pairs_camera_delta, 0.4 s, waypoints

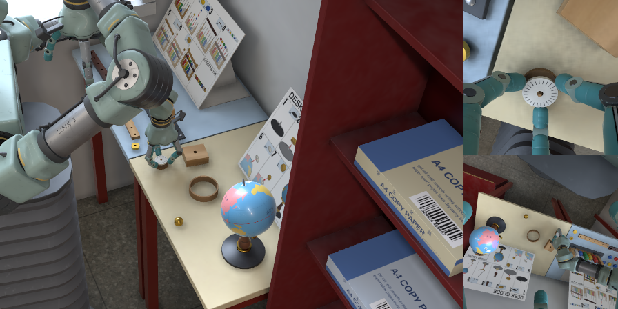R -309 -192 1475, -7 71 70, -27 -69 67, 142, tips 0 -82 147, 71 41 147, -71 41 147. L -212 12 2112, -7 71 70, 99 16 -6, 36, tips 0 26 146, 23 -13 146, -23 -13 147. Base. Camera 1533, 7 -71 -70

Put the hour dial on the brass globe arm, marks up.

R: position x=+0 y=+0 z=+0 | L: position x=+0 y=+0 z=+0 grip=-18 thumb thumb_x=+0 thumb_y=-7 thumb_z=-3 index index_x=-8 index_y=+5 index_z=-4 middle middle_x=+9 middle_y=+5 middle_z=-3 | base forward=+0 left=+0 turn_left=+0.0
